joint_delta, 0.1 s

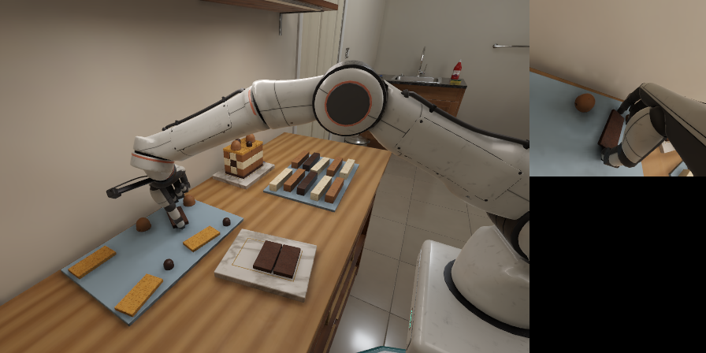R joints -15 56 59 -60 60 48, 843 90 31, -10 -19 -98, 88 -48 1, 60, tips 21 10 177, 21 122 178, 9 62 104, -14 57 93, -30 56 83. Torso joints 537. Base. Camera 261 506 509, 46 -75 -47, -85 -52 -1

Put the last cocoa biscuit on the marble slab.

R500495504499501499485t501507500i501493500m500500495r500500497l501501496 B500500500
